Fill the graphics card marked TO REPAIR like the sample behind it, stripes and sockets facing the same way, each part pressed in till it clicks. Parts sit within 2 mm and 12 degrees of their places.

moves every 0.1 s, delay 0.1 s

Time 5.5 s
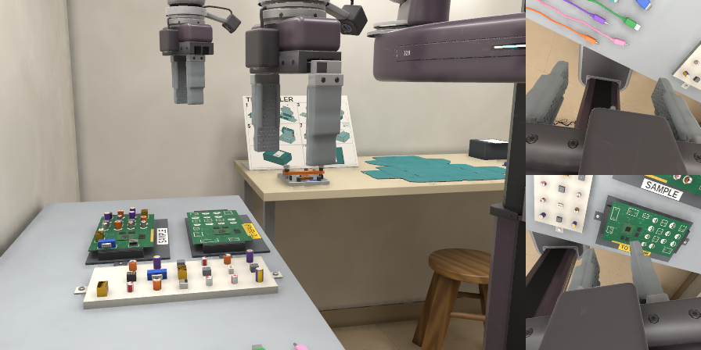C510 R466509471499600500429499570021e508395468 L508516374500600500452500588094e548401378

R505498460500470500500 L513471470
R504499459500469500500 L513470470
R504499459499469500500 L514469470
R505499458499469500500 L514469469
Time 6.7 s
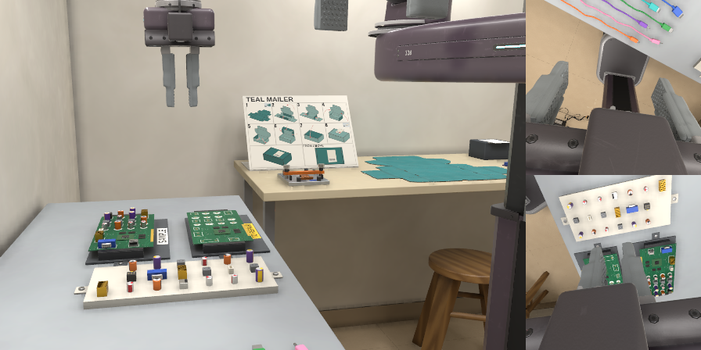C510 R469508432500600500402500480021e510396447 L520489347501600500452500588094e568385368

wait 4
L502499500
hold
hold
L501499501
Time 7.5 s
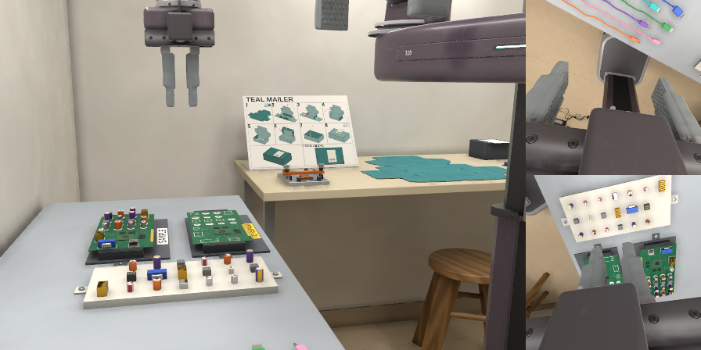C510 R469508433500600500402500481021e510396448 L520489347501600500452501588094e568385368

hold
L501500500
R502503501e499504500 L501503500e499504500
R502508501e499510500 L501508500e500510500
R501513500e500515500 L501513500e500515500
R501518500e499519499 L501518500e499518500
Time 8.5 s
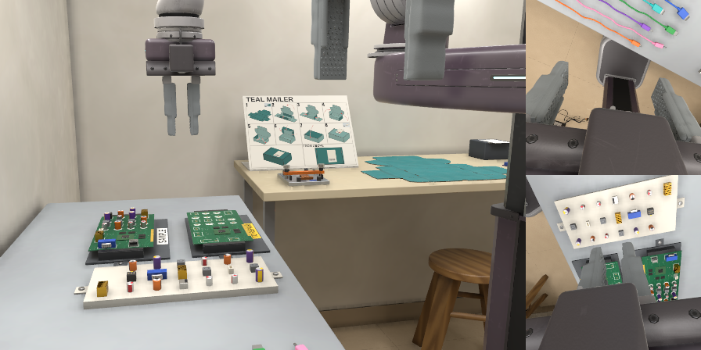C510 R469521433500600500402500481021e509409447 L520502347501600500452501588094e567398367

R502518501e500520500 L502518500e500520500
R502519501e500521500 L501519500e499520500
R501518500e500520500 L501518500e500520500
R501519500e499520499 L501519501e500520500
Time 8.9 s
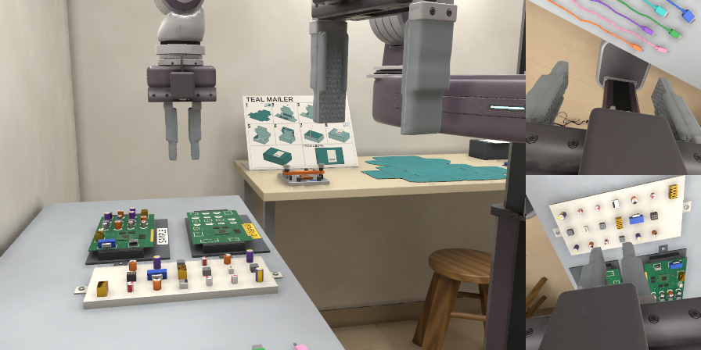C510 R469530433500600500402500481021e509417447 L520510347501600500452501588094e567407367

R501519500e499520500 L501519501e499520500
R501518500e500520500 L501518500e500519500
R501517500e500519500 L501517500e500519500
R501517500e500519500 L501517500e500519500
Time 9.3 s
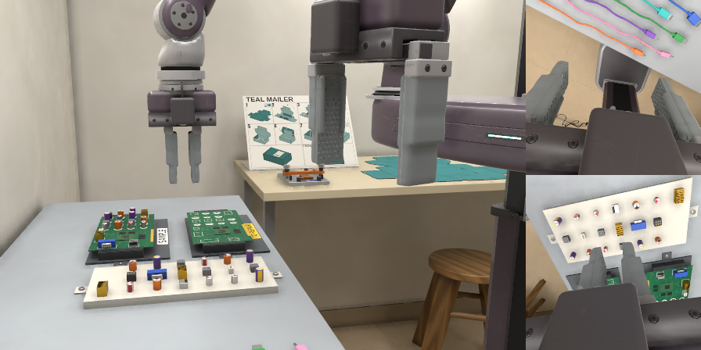C510 R469538433500600500402500481021e509426447 L520519347501600500452501588094e567415367

R501519501e499520500 L501519500e499520500
R501519501e499520500 L501519500e499520500
R501517500e500519500 L501517500e500519500
R501517500e500519500 L501518500e500519500
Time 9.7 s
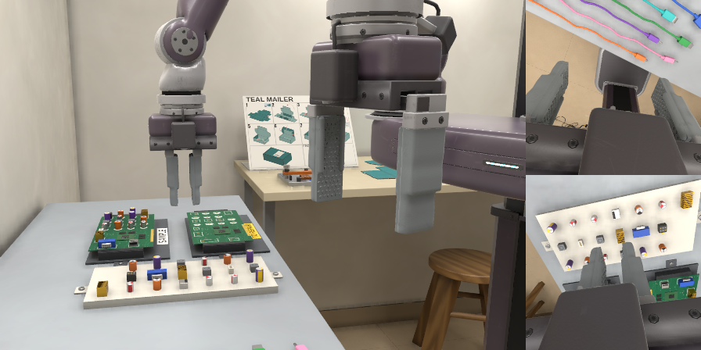C510 R469547433500600500402500481021e509434447 L520527347501600500452501588094e567424367

R501519500e499520500 L502519500e499520500
R501519500e499520500 L501519500e499519500
R501518500e500519500 L501518501e499519500
R501516500e500519500 L501517501e500519500
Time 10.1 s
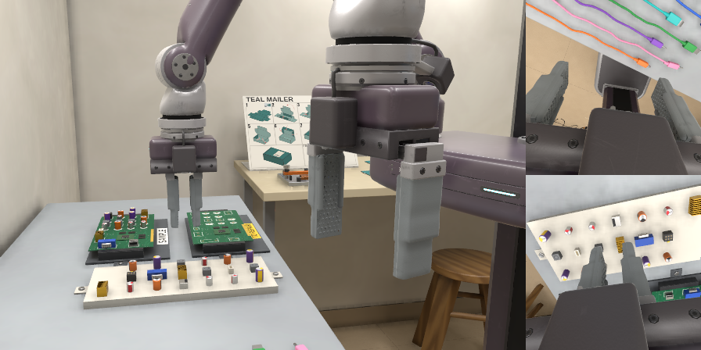C510 R469555433500600500402500481021e509443447 L520536347501600500452501588094e567432367

R501517500e500519500 L501517500e500519500
R501518501e500520500 L501518500e500519500
R501518501e500520500 L501518500e500520500
R501516500e501518500 L501516500e501519500
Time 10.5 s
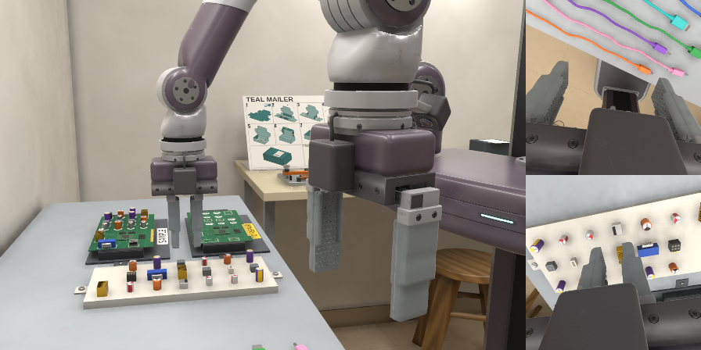C510 R469563433500600500402500481021e509451447 L520544347501600500452501588094e567441367

R501512500e502516500 L501512500e502516501
R501507500e501510500 L501507500e501510501
Re500504500
hold
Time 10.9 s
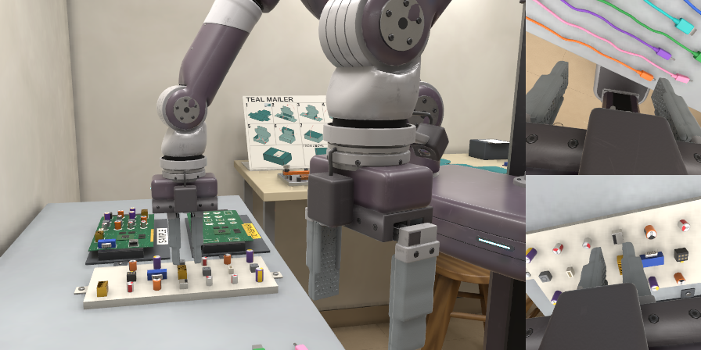C510 R469568433500600500402500481021e510455448 L520548347501600500452501588094e568445368

hold
R499510498500499500500
R497519497
R497518497500499501500
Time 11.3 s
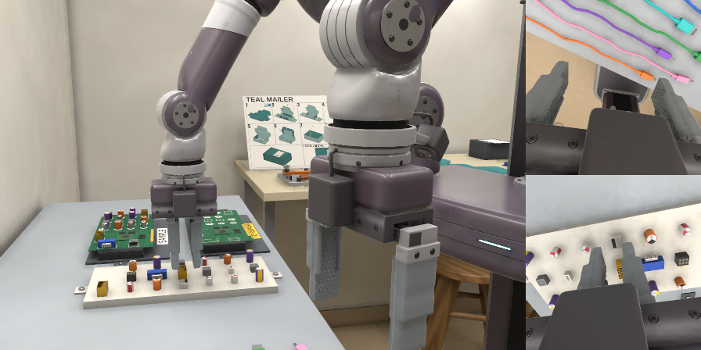C510 R468572432500600500402500480021e507458446 L520548347501600500452501588094e568445368

R499513499
R501509500
R502506501
hold
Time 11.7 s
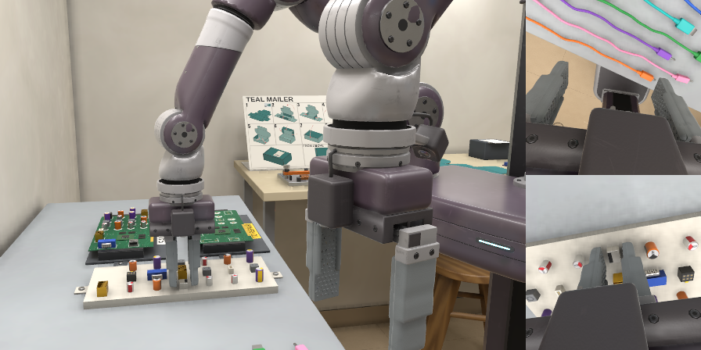C510 R468577432499600500402499479021e505461445 L520548347501600500452501588094e568445368

hold
R500499500
hold
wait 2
R501499500500500500479
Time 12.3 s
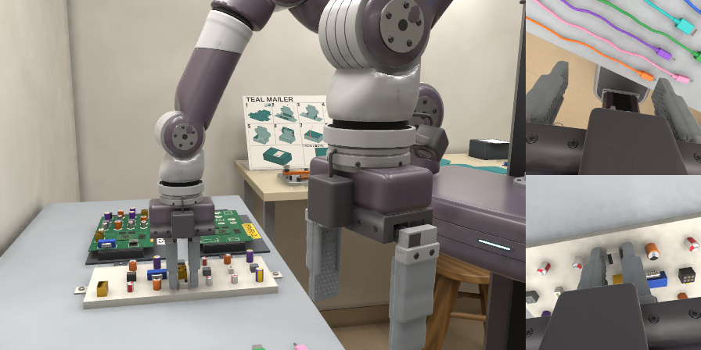C510 R468577432499600500402499479021e505461445 L520548347501600500452501588094e568445368

hold
hold
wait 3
R501490500
R502481502500501500500
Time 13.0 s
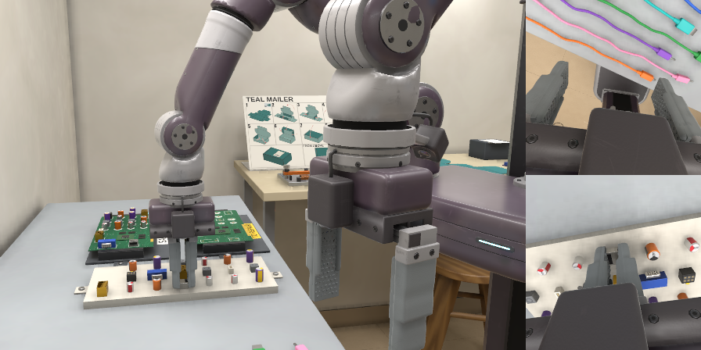C510 R468577432499600500402499479012e506460446 L520548347501600500452501588094e568445368

R505478511500509500500
R508479522500519500500
R512484533500530500500 L501499501
R515491543500538499500
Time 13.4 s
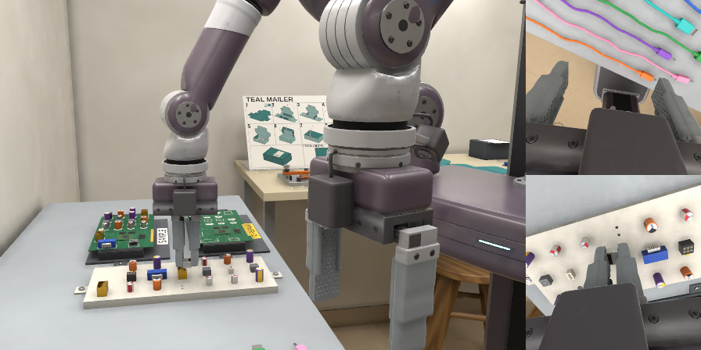C510 R470568438498600500400498499012e511453452 L520548347501600500452501588094e568445368

R517496550500544499500
R519499553500547499500
R520500554501548499500
R519500553501547499500
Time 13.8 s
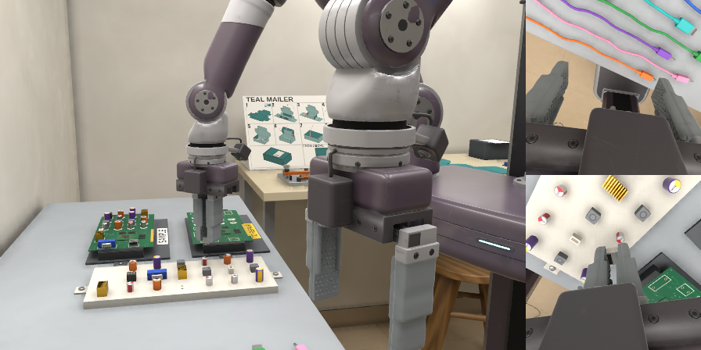C510 R477566460499600499421500561012e515449465 L520548347501600500452501588094e568445368

R517500547501542500500
R514501540501536500500
R511502530501527499500
R507503520501518499500
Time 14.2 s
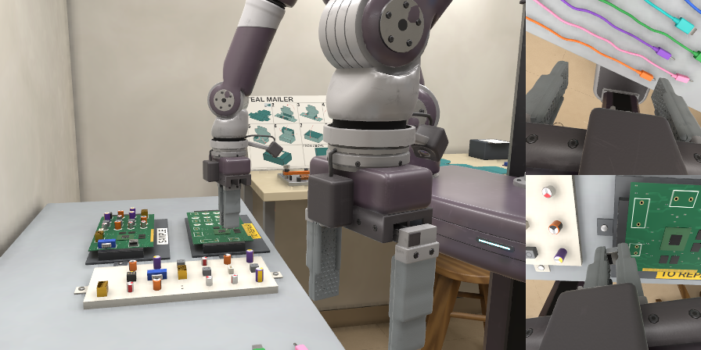C510 R484567479499600499468501595012e518448474 L520548347501600500452501588094e568445368

R504502510501509500500
hold
hold
hold
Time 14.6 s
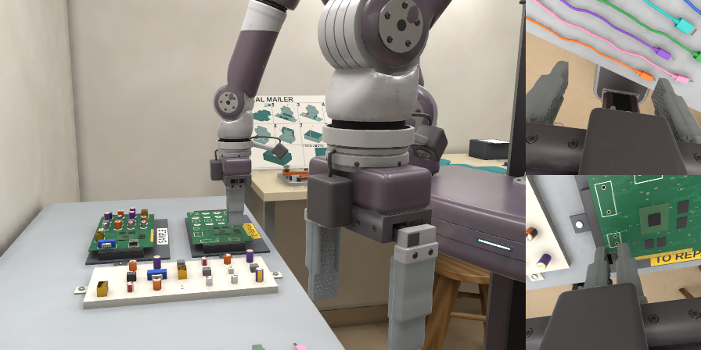C510 R485567483499600500480500598012e518449476 L520548347501600500452501588094e568445368

R500503500
R499507501
R499511501
R501512501501499501500
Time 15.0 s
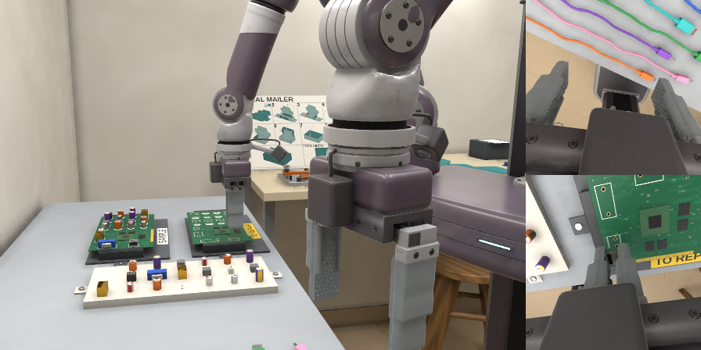C510 R485570483500600500480500598012e515451476 L520548347501600500452501588094e568445368

R501510500
R501507499
hold
R501500500
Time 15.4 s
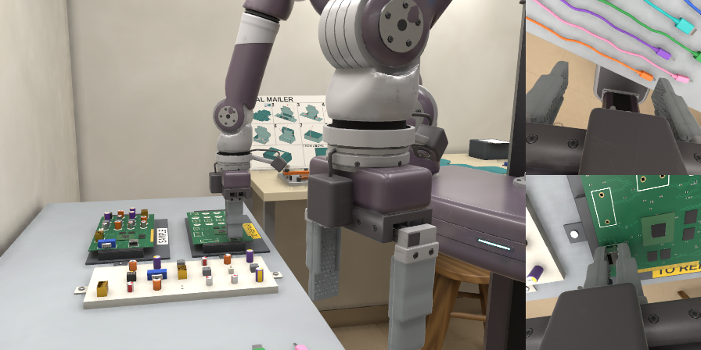C510 R485574483499600501479499598012e513453477 L520548347501600500452501588094e568445368

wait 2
R501504500
R501507500
R501504500
R501500500
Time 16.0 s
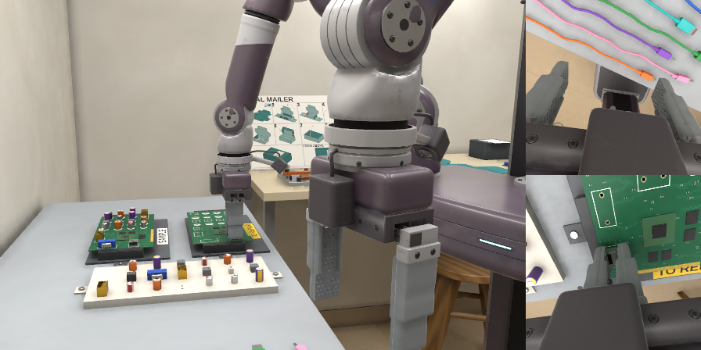C510 R485574483498600501479499598012e513453477 L520548347501600500452500588094e568445368

R501499500499500499500
hold
hold
hold
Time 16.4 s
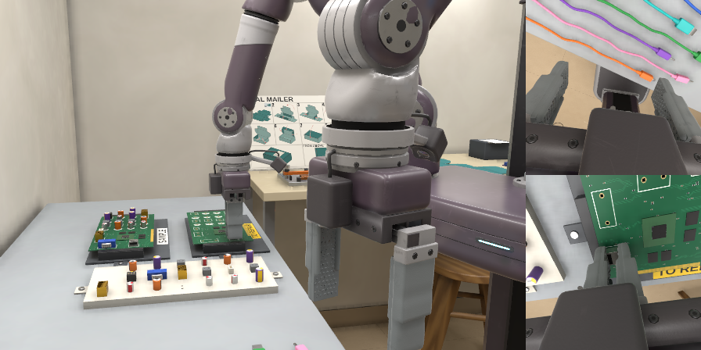C510 R484574483499600500479500598012e513453477 L520548347501600500452501588094e568445368

R501499500500500500510
R501499500500500500506
hold
hold
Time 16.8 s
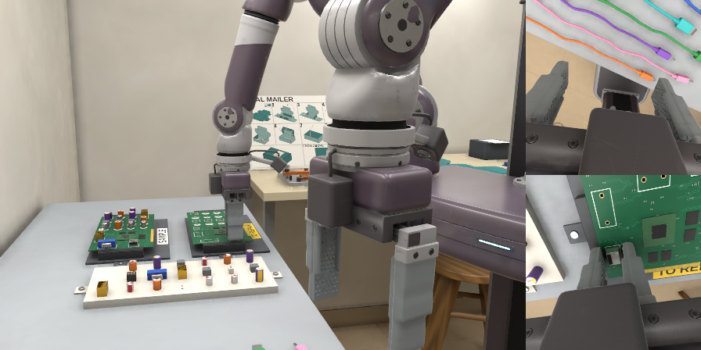C510 R485574483499600500479500598018e513453477 L520548347501600500452501588094e568445368

R501496500
R501491500
R501490500
R501494500
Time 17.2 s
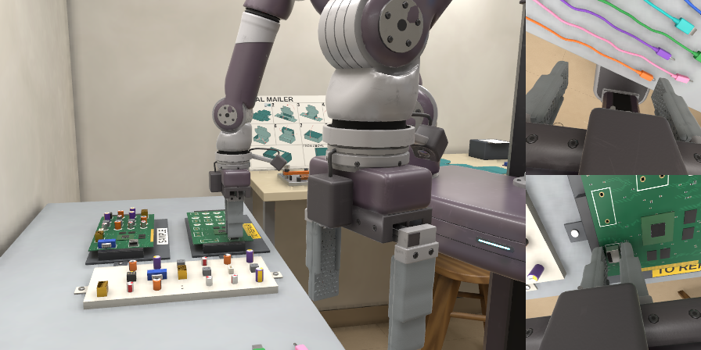C510 R485572483499600500479500598018e515451476 L520548347501600500452501588094e568445368

hold
hold
R501499500500500500482
hold
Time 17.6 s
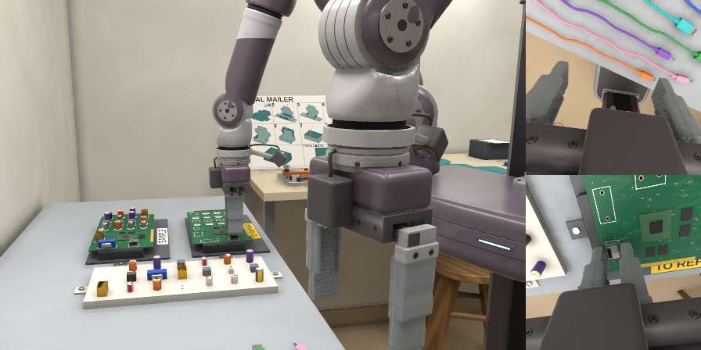C510 R484571483499600500479500598017e515451476 L520548347501600500452501588094e568445368

hold
hold
R501500499
R501503499
R501506500500499500500
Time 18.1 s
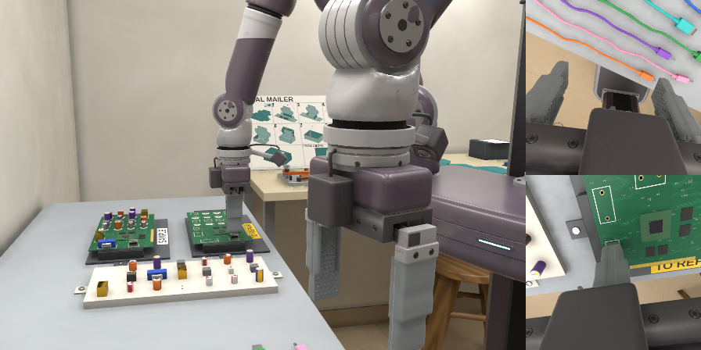C510 R485572483499600500479500598000e515452476 L520548347501600500452501588094e568445368

R501508500
R501509500
R501511500
R501512500500500500500
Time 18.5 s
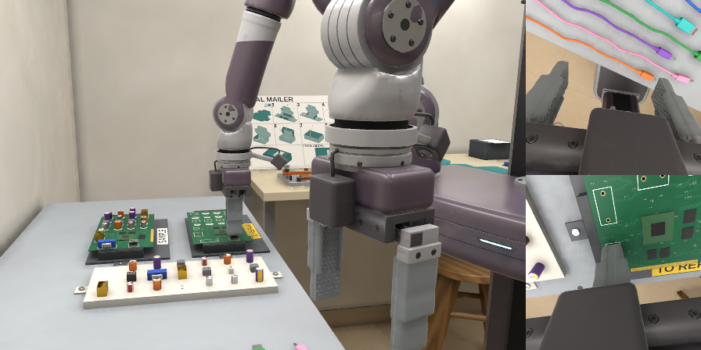C510 R485573483499600500478500598000e513452477 L521548347501600500452500588094e568445368

R501507500
R501502500
R501496500
R501491500
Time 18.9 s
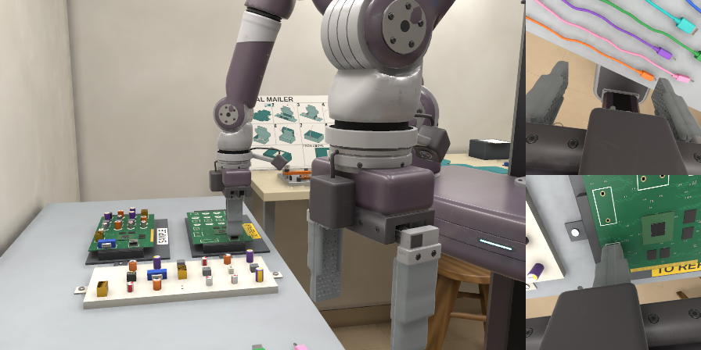C510 R485573483499600500478500598000e514452476 L520549347501600500452501588094e568445368

hold
R502496500
R501498500
hold
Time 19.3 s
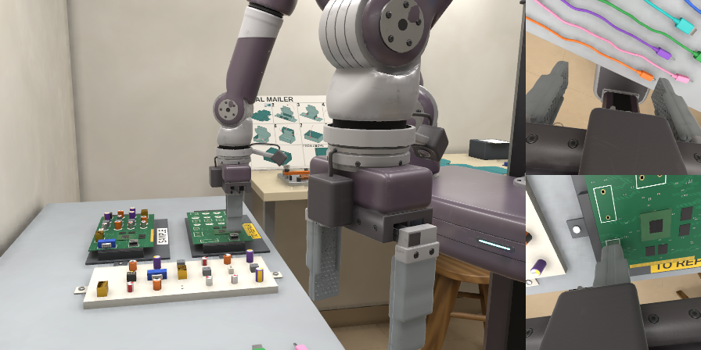C510 R485571483499600500478500598000e516451476 L520548347501600500452501588094e568445368

R501499498500500500521
R501495488
R502491475
R502491459
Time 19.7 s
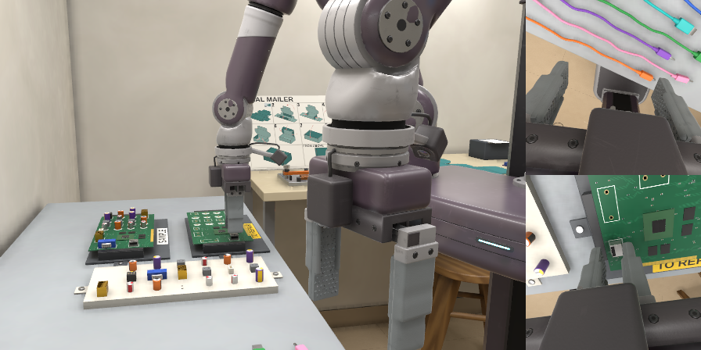C510 R484569480499600500478500598021e517449473 L520548347501600500452501588094e568445368

R502495445500501500500
R503499439
R503502441
R503506457
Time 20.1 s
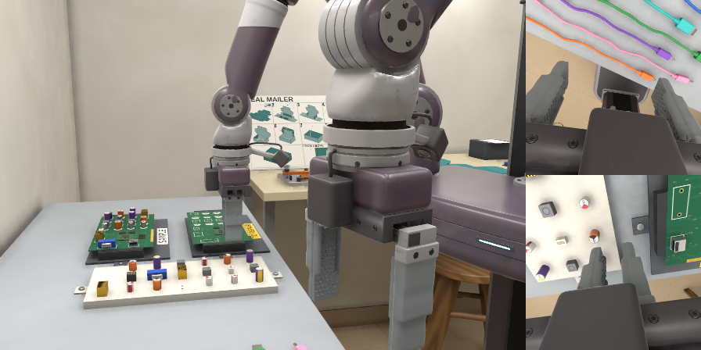C510 R485568456499600501479499598021e517449458 L520548347501600500452501588094e568445368

R502509474
R501507488
hold
hold
